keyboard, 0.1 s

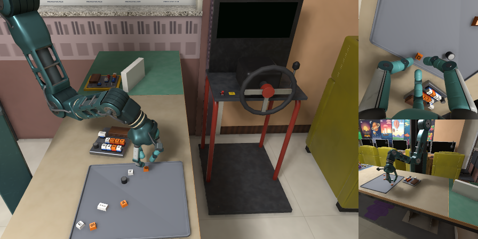R -110 640 661, -1 100 0, -99 -1 -11, 26, tips 0 -21 152, 19 11 153, -18 11 153. Base. Camera 1495, 0 58 81, 100 -1 0

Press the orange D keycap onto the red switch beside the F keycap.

> f3 s1
